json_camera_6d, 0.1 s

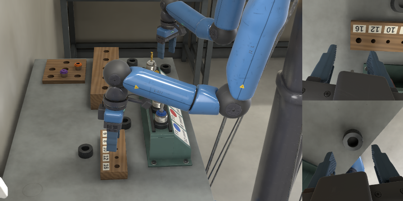R 66 -210 1896, -4 83 56, 64 -41 66, 67. L -112 118 1280, -9 85 51, 6 -51 86, 57. Base. Camera 947, 4 -84 -54
{"right": {"position": [0.066, -0.210, 1.896], "rotation": [-0.769, -0.382, 0.512, 0.637, -0.405, 0.655], "gripper": 0.067}, "left": {"position": [-0.112, 0.118, 1.280], "rotation": [-0.994, -0.108, 0.005, 0.059, -0.508, 0.859], "gripper": 0.057}, "base": [0.000, 0.000, 0.000]}

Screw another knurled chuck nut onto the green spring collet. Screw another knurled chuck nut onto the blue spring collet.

{"right": {"position": [0.066, -0.187, 1.910], "rotation": [-0.770, -0.376, 0.516, 0.637, -0.404, 0.656], "gripper": 0.067}, "left": {"position": [-0.133, 0.118, 1.308], "rotation": [-0.992, -0.015, -0.123, -0.096, -0.527, 0.845], "gripper": 0.066}, "base": [0.000, 0.000, 0.000]}
